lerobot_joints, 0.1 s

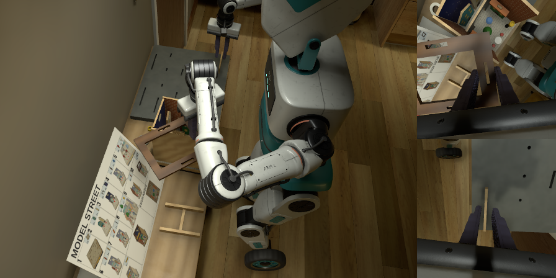R joints 114 107 -120 129 80 -89 -54, 270 -444 71, 0 -1 -100, 98 -22 0, 22. L joints 108 36 -82 117 112 -99 28, 351 117 263, 0 0 -100, -83 -56 0, 33. Torso joints 357. Base. Camera 360 806 1207, -3 -57 -82, -100 -3 6
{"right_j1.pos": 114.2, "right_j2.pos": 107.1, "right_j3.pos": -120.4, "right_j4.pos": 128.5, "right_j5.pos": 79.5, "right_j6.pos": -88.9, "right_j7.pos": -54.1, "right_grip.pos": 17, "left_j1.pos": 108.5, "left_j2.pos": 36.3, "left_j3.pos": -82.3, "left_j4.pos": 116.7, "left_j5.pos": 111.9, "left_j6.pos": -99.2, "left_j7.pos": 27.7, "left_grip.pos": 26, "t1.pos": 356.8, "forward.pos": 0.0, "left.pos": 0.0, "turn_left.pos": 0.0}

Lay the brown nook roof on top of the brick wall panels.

{"right_j1.pos": 112.6, "right_j2.pos": 108.1, "right_j3.pos": -120.9, "right_j4.pos": 127.2, "right_j5.pos": 78.3, "right_j6.pos": -86.9, "right_j7.pos": -60.7, "right_grip.pos": 17, "left_j1.pos": 107.9, "left_j2.pos": 32.8, "left_j3.pos": -81.1, "left_j4.pos": 116.4, "left_j5.pos": 111.5, "left_j6.pos": -99.5, "left_j7.pos": 21.9, "left_grip.pos": 19, "t1.pos": 356.9, "forward.pos": 0.0, "left.pos": 0.0, "turn_left.pos": 0.0}
